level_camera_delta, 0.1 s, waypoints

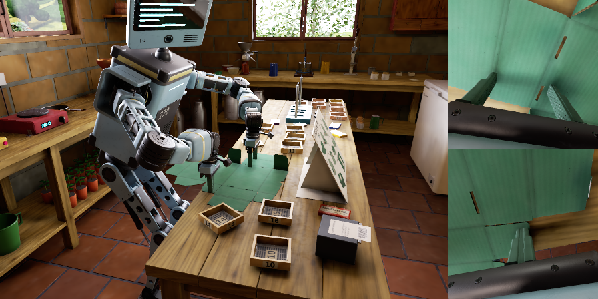R -66 631 1171, 1 100 0, -29 0 -96, 0. L 130 631 1451, 1 100 0, -32 0 -95, 90. Base. Camera 1406, -1 37 93, 100 2 0

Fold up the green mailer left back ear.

R495495494500513501500 L501495492500507500501 B501501500
